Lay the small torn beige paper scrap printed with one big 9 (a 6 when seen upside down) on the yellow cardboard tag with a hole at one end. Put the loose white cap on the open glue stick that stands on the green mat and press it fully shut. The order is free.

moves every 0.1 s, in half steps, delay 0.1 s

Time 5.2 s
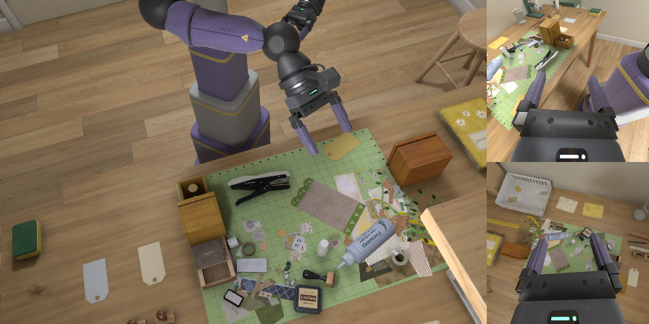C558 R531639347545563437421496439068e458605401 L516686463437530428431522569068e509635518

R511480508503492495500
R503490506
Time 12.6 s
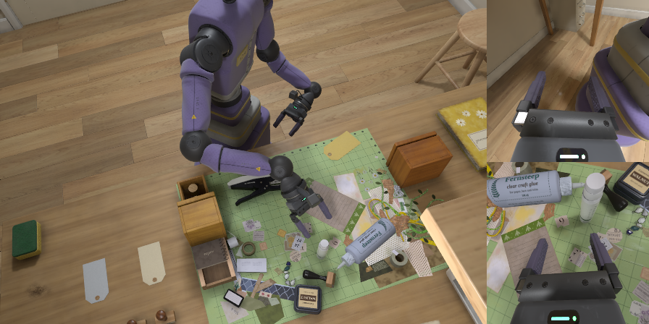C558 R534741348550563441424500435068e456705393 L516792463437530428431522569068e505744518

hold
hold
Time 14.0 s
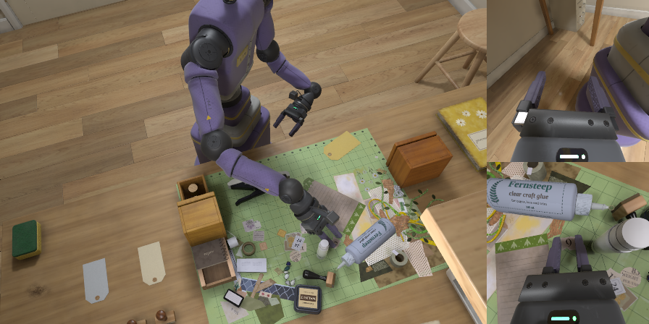C558 R545747340562563452439500421022e469707394 L516792463437530428431522569068e505744518

R500508504
R497506505
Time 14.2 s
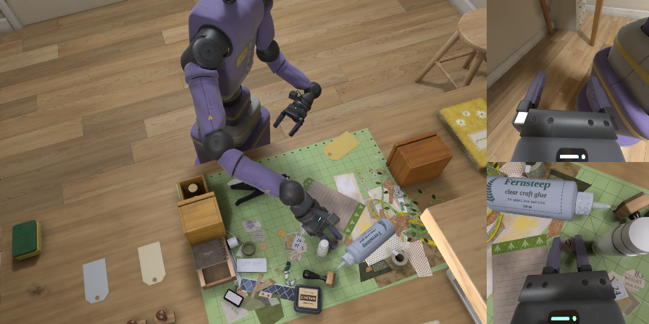C558 R545749340562562452439500421022e470707394 L516792463437530428431522569068e505744518

hold
R498506504502500501495
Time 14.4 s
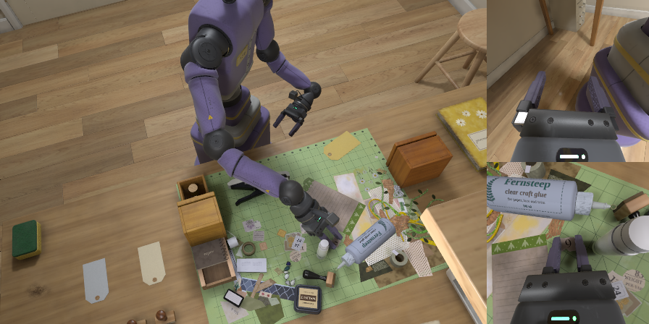C558 R545749340562562452439500421022e470707395 L516792463437530428431522569068e506744518

hold
hold
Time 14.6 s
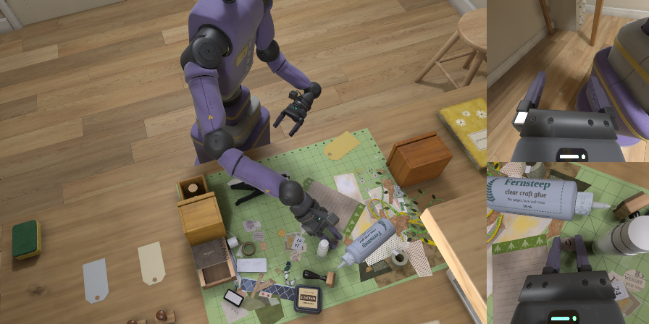C558 R545749340562562452439500421022e470707395 L516792463437530428431522569068e506744518

hold
R497506505501500503491
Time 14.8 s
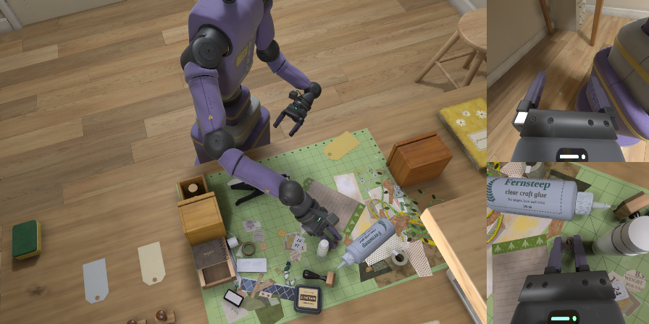C558 R545749340562562452439500421018e471707395 L516792463437530428431522569068e506744518

R497504505501500503491
hold
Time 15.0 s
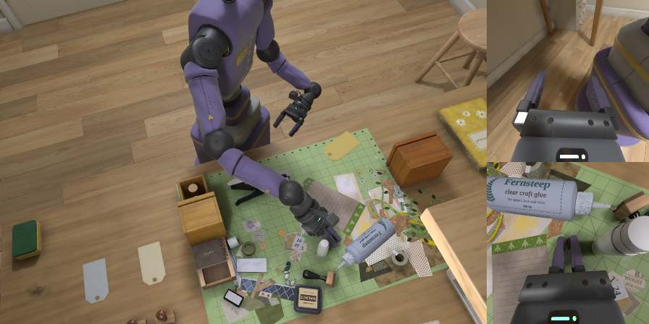C558 R545749340562562452439500421008e471707395 L516792463437530428431522569068e506744518

hold
R498504504499500502495
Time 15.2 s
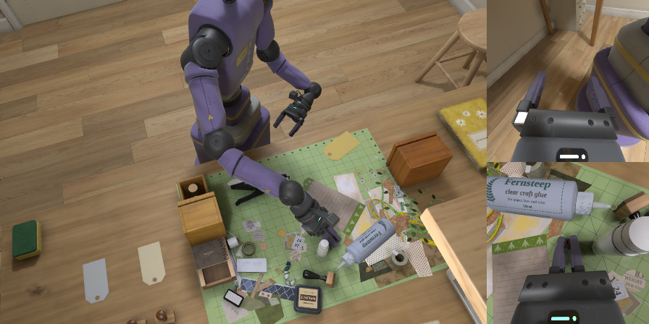C558 R545749340562562452439500421008e470707395 L516792463437530428431522569068e506744518

hold
R497504505
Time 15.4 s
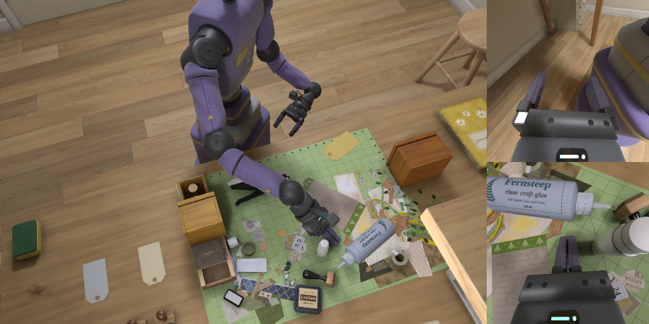C558 R545749340562562452439500421002e471707395 L516792463437530428431522569068e506744518

hold
hold
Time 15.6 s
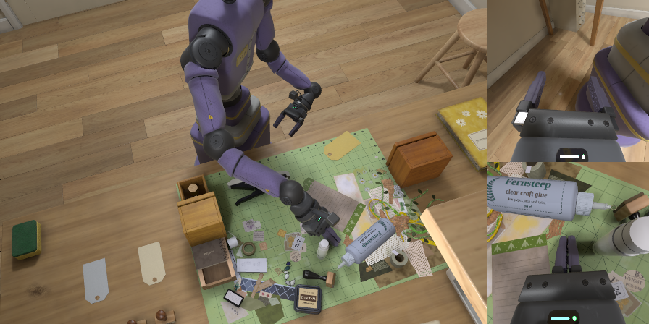C558 R545749340562562452439500421002e470707395 L516792463437530428431522569068e506744518

R497496505
R498486508
R500468521
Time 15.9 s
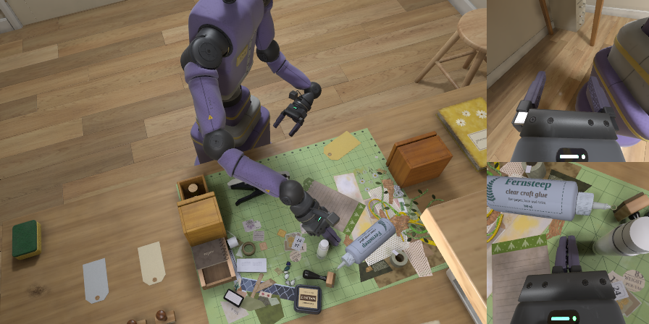C558 R545748340562562452439499421002e470707394 L516792463437530428431522569068e506744518

R502452539
R505448564502498501500
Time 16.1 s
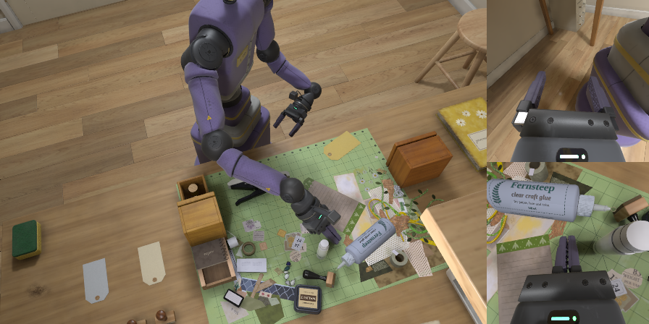C558 R545746342562563452439499421002e468706394 L516792463437530428431521569068e506744518

R509454586502496501500
R511470603502496501500
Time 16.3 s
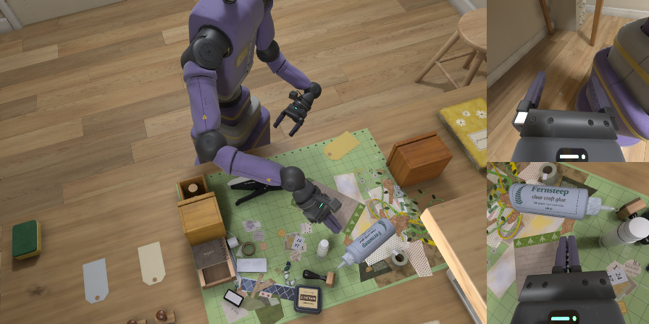C558 R546739350562563453440500420002e463704392 L516792463437530428431522569068e505744518

R513486613502494501500
R516496621503494504500
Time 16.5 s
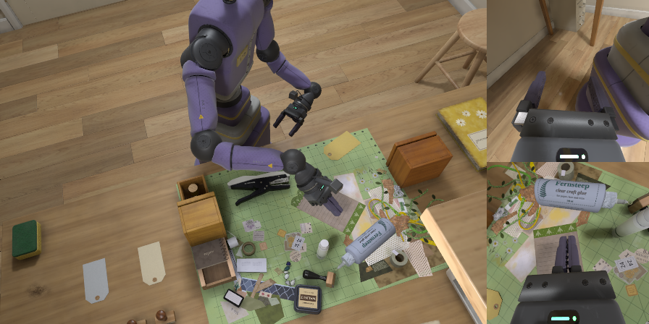C558 R547736359562563454440500420002e463704392 L516792463437530428431522569068e506744518

R516500624503494504500
R515502623502492501500
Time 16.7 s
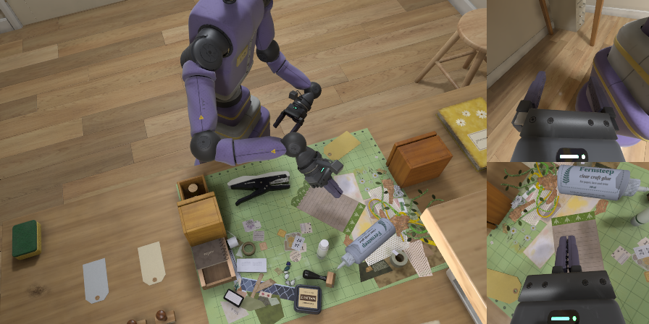C558 R549736375562565456443499418002e464707394 L516792463437530428431522569068e506744518

R515502623502492501500
R516502621503494504500
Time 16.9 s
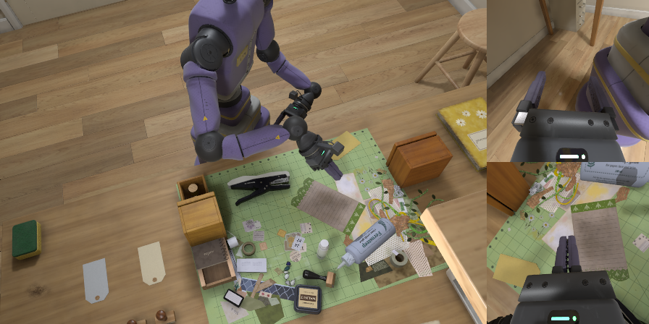C558 R551736385563565457444500417002e466708394 L516792463437530428431522569068e506744518

R516506617503494504500
R513510604
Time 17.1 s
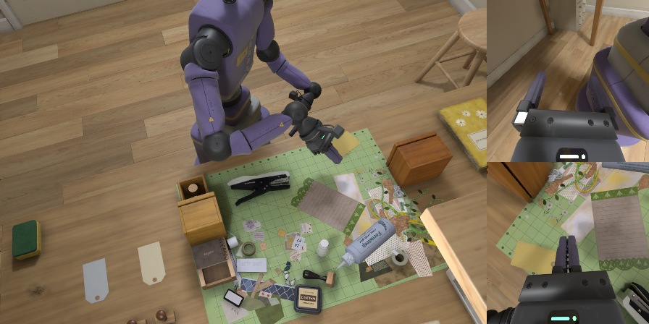C558 R552736398563566459446500416002e471712397 L516792463437530428431522569068e506744518

R508514583502496501500
R504514556
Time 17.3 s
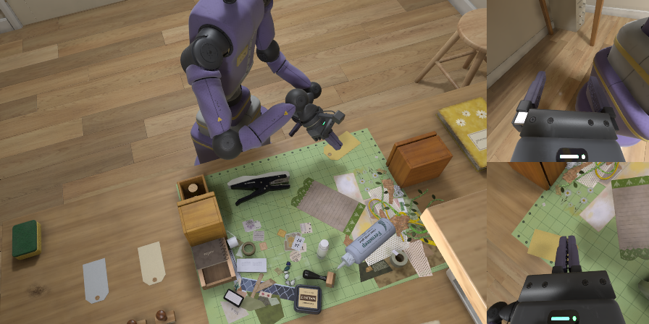C558 R554738410564566460447500415002e476715400 L516792463437530428431522569068e506744518

R503510533 L499498502
R501504516
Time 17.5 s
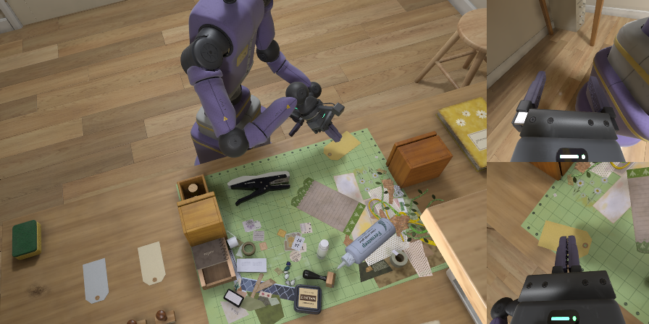C558 R555739416564567461448500414002e479717403 L516792463437530428431522569068e505744518

hold
R499500502
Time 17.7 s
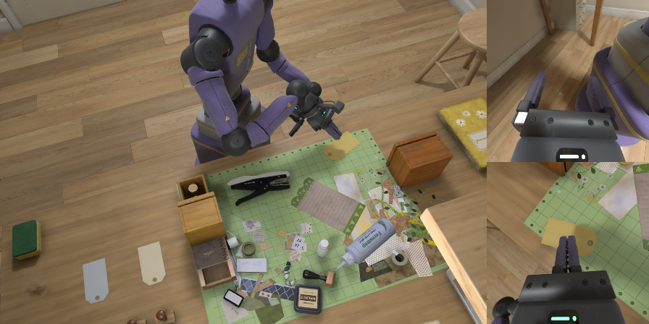C558 R555740418564567462448500414002e480718404 L516792463437530428431522569068e506744518

hold
R500500500
R504508497
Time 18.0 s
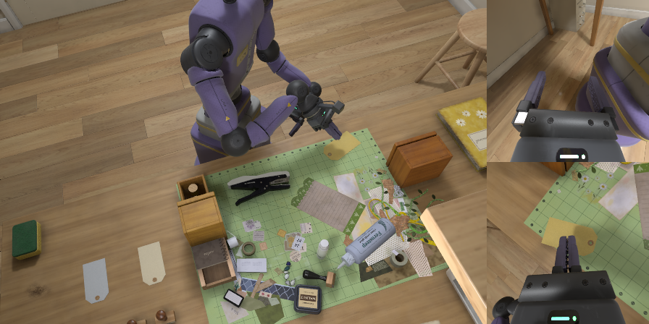C558 R555740418564567462449500414002e480718404 L516792463437530428431522569068e506744518

R509516496
R514524494
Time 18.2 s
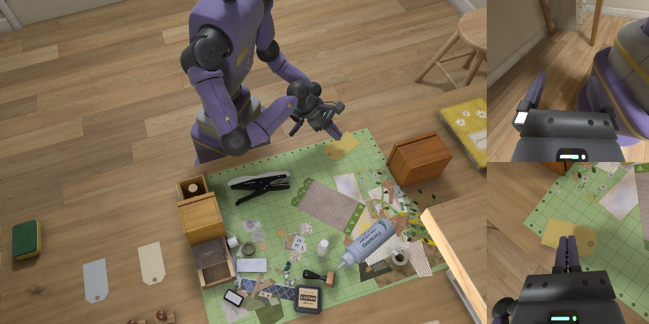C558 R556741418564567462449500414002e480718404 L516792463437530428431522569068e506744518

R514530491
R507526495
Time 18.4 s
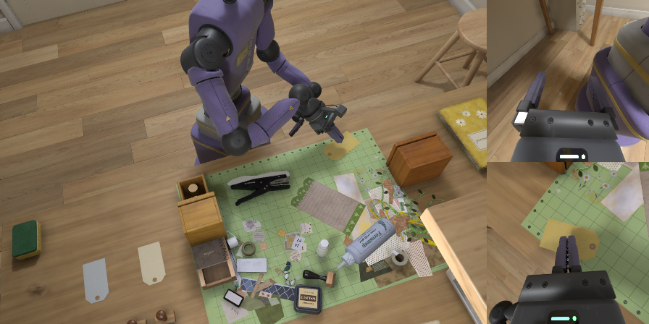C558 R557744417564567462449500414002e481719404 L516792463437530428431522569068e506744518

R500518500
R498510504
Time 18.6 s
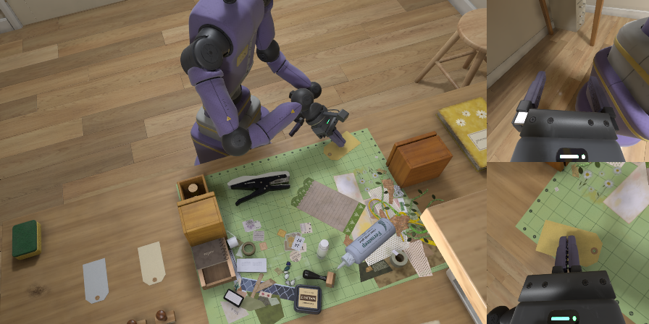C558 R559747416564567462449500414002e481720405 L516792463437530428431522569068e506744518

R499504502500500500518
R499504502
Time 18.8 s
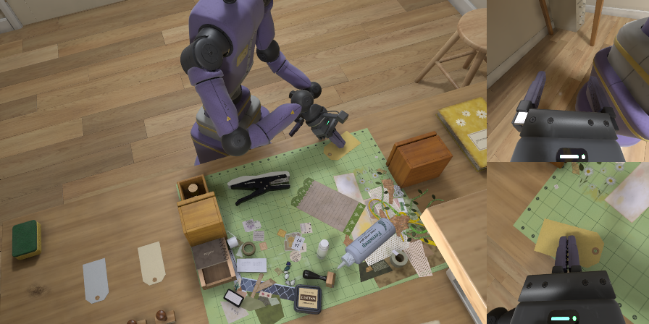C558 R559748416564567462449500414002e480720405 L516792463437530428431522569068e506744518

hold
hold
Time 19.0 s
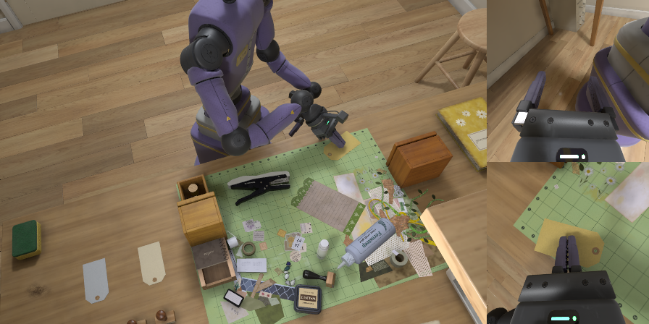C558 R559748416564566462449500414004e480720405 L516792463437530428431522569068e506744518

hold
hold
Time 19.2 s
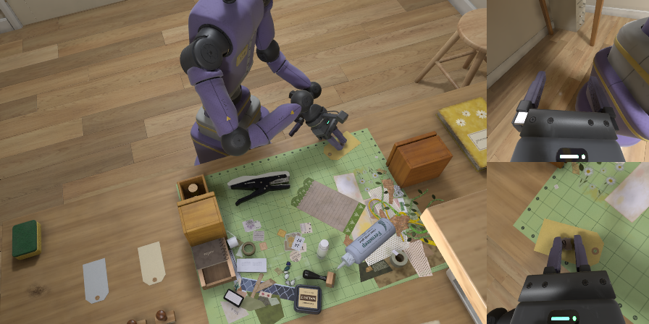C558 R559748416564566462449500414019e480720405 L516792463437530428431522569068e506744518

R499502502
R497494501
R497482501499500502509
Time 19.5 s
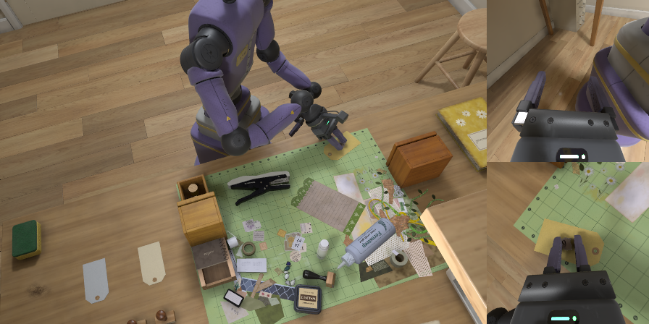C558 R559748416564567462449500414020e480720405 L516792463437530428431522569068e506744518

R493466505
R485458510500500500515
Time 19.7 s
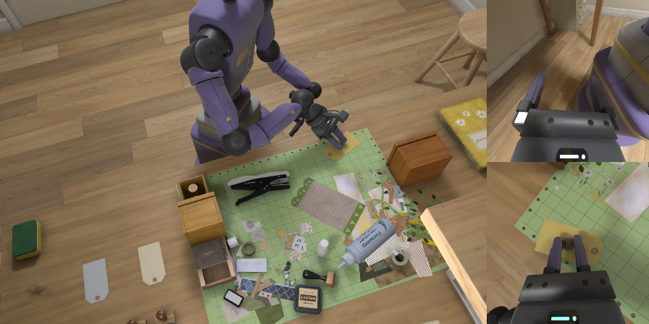C558 R559747416564567462449500414020e481720405 L516792463437530428431522569068e506744518

R484462510
R486470509
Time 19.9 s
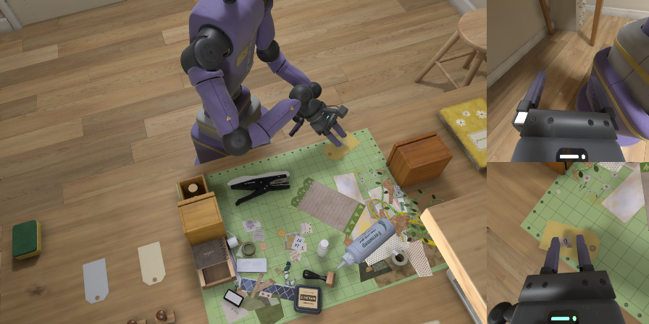C558 R557742417564567462449500414033e481718404 L516792463437530428431522569068e506744518

R491482504
R496494503
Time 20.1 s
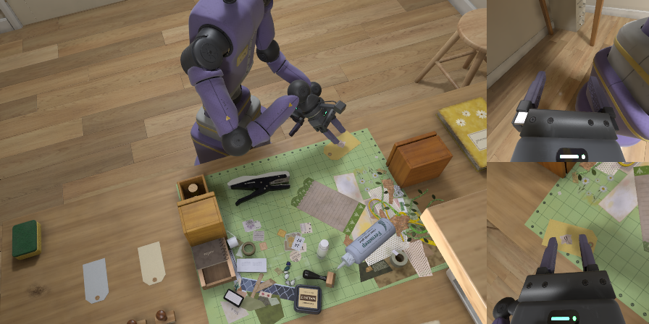C558 R556739418564567462449500414035e481717403 L516792463437530428431522569068e506744518

hold
hold
hold
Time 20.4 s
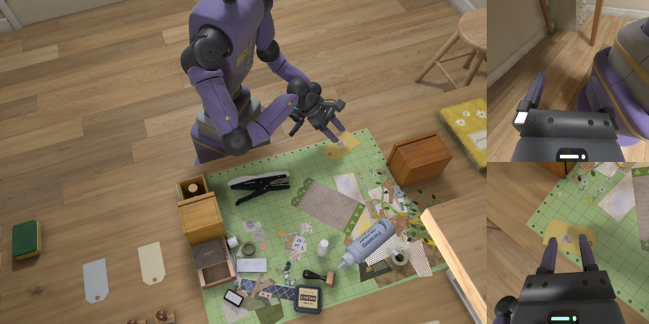C558 R555738418564567462449500414035e481717403 L516792463437530428431522569068e506744518

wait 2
R498498499
hold
R500500500
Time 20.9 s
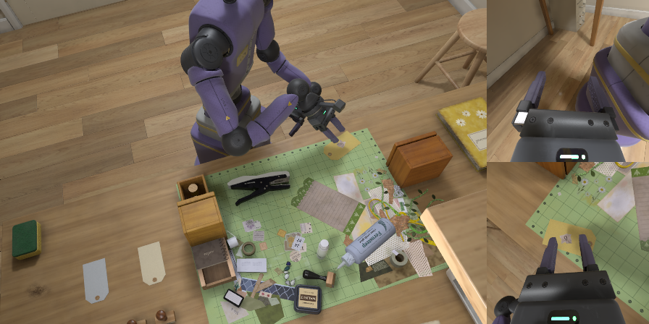C558 R555738418564567462449500414035e481717403 L516792463437530428431522569068e506744518

hold
hold
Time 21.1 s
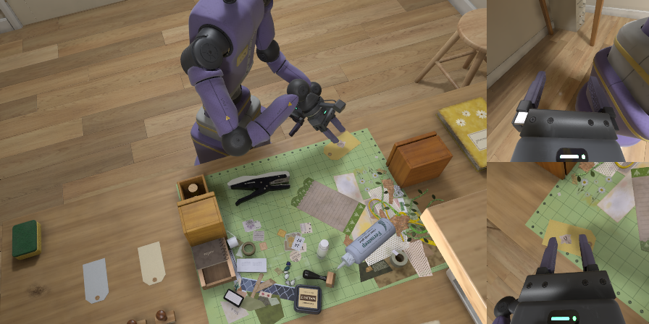C558 R556739417564567462449500414035e481717403 L516792463437530428431522569068e506744518

R500496500499502497500
R505484487498506495500
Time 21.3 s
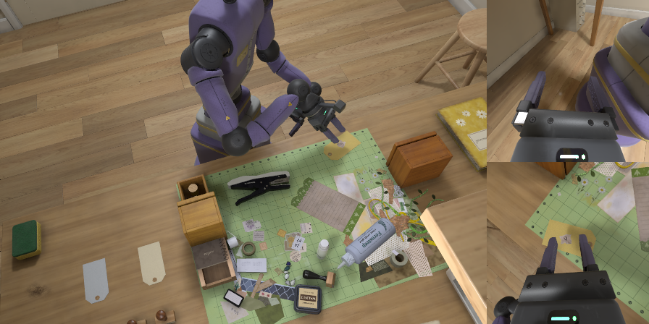C558 R556739417564567462448500414035e481717403 L516792463437530428431522569068e506744518

R514466464496514487500e505502503
R524444438493526478500e509502505
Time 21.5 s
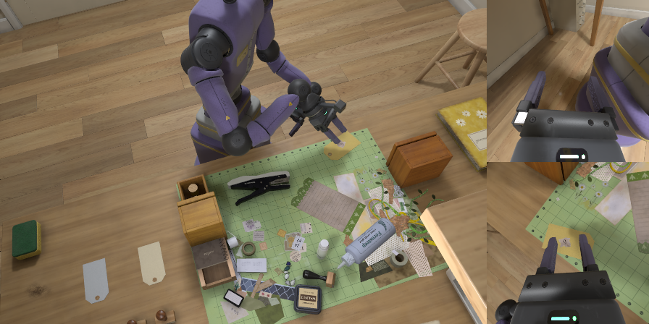C558 R557736415564564459446501416035e481717403 L516792463437530428431522569068e506744518

R523426413493538471500e513498505
R515408386492548464500e515496506
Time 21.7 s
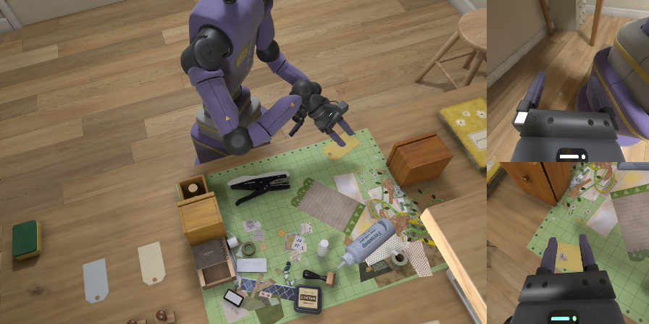C558 R560729407565557450436504423035e482717404 L516792463437530428431522569068e505744518

R495396364494558461500e515496506
R467394347495570459500e517496507
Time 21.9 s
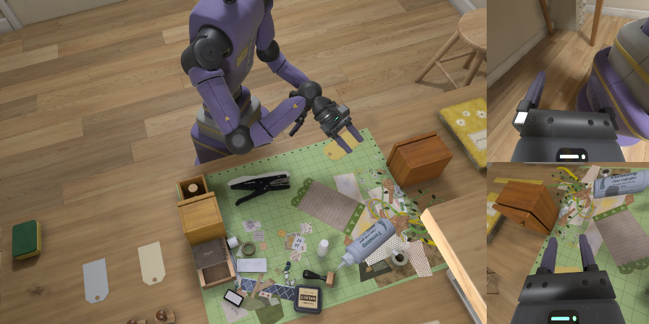C558 R561719393561547436424513436035e483717404 L516792463437530428431522569068e505744518

R434404337496578460500e519496508
R400426337501584464500e519496508
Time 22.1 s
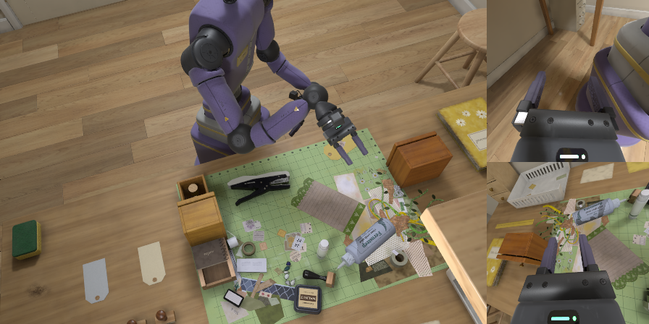C558 R557708375548538421412525459035e485716404 L516792463437530428431522569068e505744518

R371454346507588470500e519496508
R348488368513590475500e518496509
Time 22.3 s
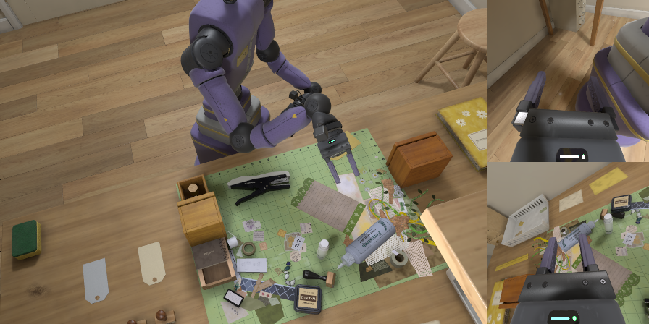C558 R545701357525535410408537489035e486716405 L516792463437530428431522569068e505744518

R336522396520590483500e518496509
R337554428525584491500e516496508
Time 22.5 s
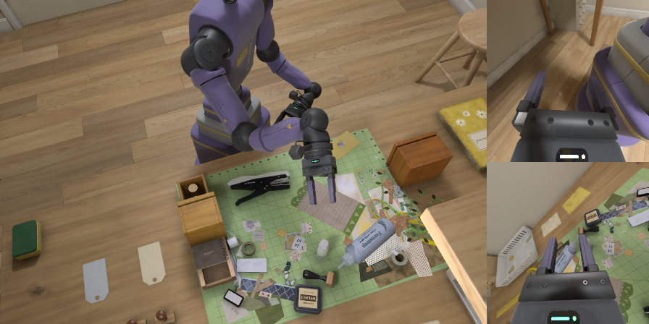C558 R527701343497540408413544522035e488715406 L516792463437530428431522569068e505744518

R350578460531576496500e516498508
R366590488535568502500e514498507
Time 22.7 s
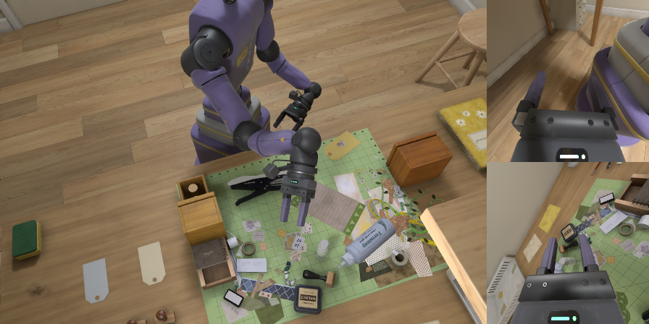C558 R510708335472550418426543552035e489715406 L516792463437530428431522569068e505744518

R387592513537556508500e511498508
R408590529537546508500e511498508
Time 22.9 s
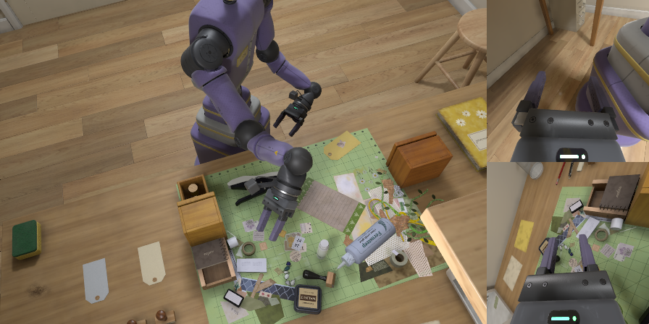C558 R496719335454560435440533573035e490716407 L516792463437530428431522569068e505745518

R433580537532536508500e511498506
R451566538527528509500e507498504
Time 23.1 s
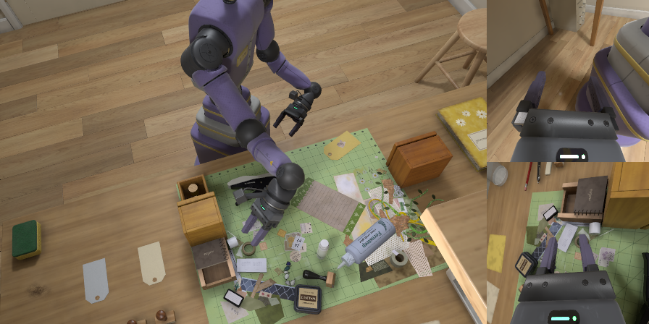C558 R487729338443566451452521585035e491716408 L516792463437530428431522569068e505744518

R464548533523520508500e506496501
R480532526516512504500e505496498
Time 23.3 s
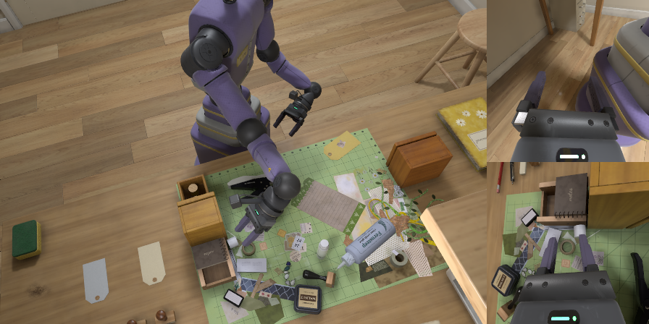C558 R482736341437568464459511591035e491716409 L516792463437530428431522569068e505744518

R490514515508506502500
hold
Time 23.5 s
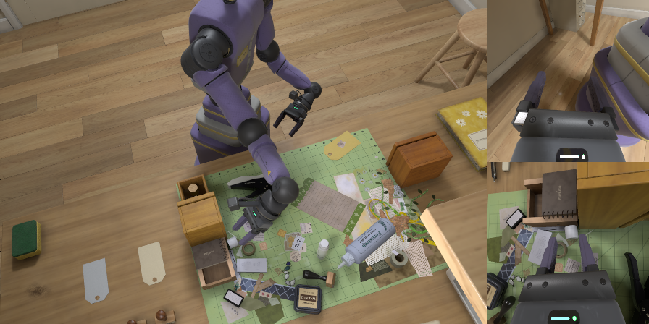C558 R481739343435570469462506593035e492717409 L516792463437530428431522569068e505745518

R498498504
hold
hold
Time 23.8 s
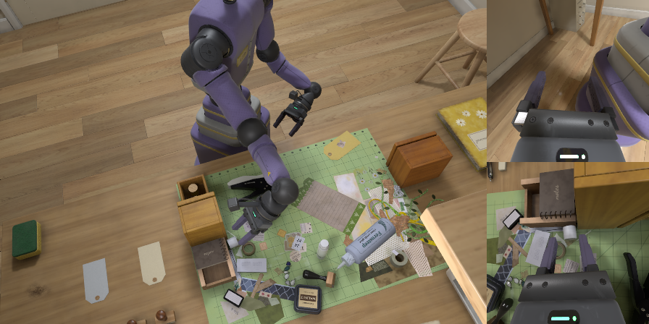C558 R481739343435570470463505593035e492717409 L516792463437530428431522569068e505744518

hold
hold
R497496505
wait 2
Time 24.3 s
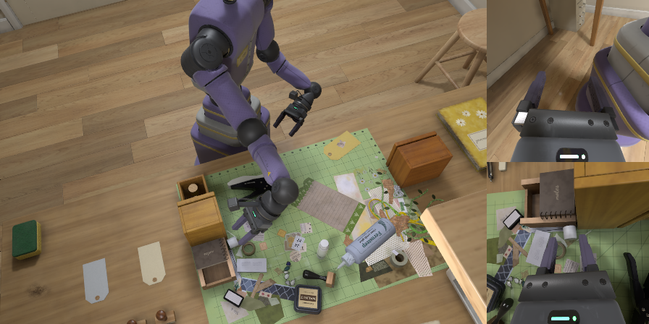C558 R480739343435570470463505593035e492717409 L516792463437530428431522569068e505744518

R495506502
R490516502500498500500
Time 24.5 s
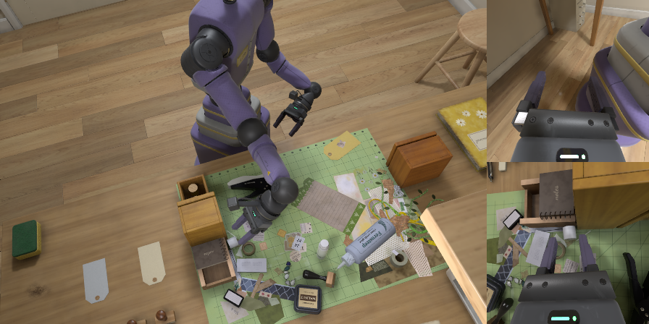C558 R480739343435570470463505593035e492717409 L516792463437530428431522569068e505744518

R487526500
R487530500500498500500
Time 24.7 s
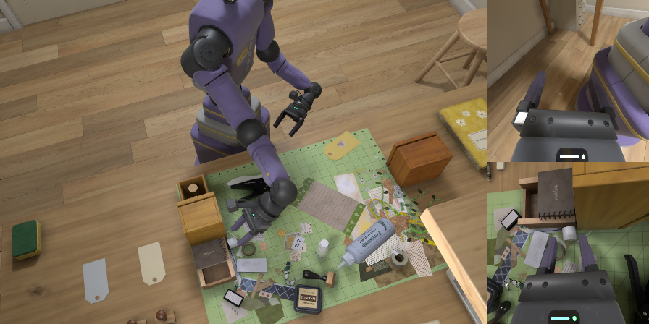C558 R479741343435570470462505593035e491718410 L516792463437530428431522569068e505744518

R488526501
R491518500
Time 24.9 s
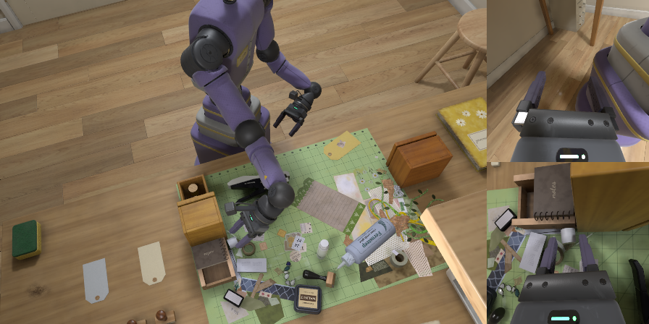C558 R478745343435569469462505592035e490719410 L516792463437530428431522569068e505744518

R495510502
R496504503
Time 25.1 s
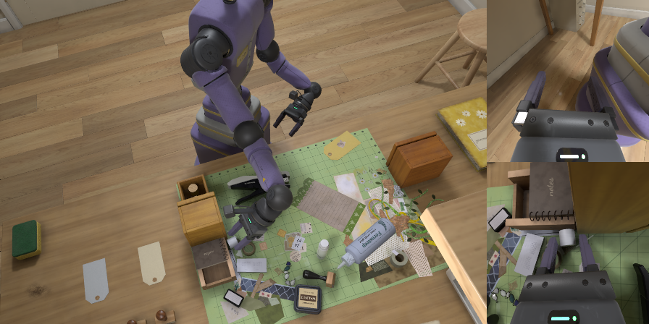C558 R477747342435569469462505592035e489720410 L516792463437530428431522569068e505744518

hold
R498498504
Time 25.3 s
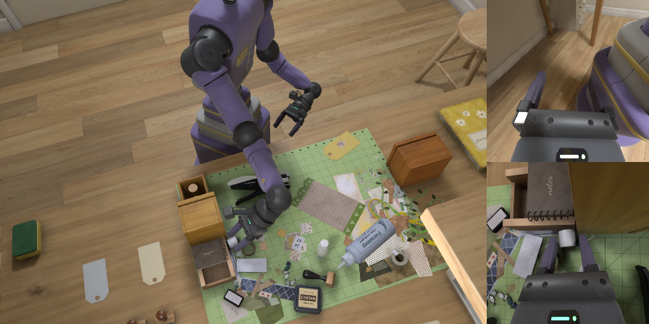C558 R477748342435569469462505592035e489720410 L516792463437530428431522569068e505744518

R498498504500498500465
hold
